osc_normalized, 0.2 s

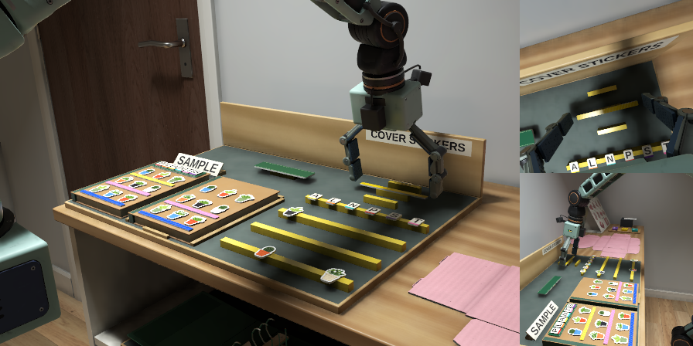R 714 -43 32, 21 2 -98, 11 -99 0, 138. Camera -84 -603 400, 63 71 -33, 73 -68 -6

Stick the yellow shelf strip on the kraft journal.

[-0.002, 0.001, -0.013, 0.000, 0.000, 0.000, -1.00]
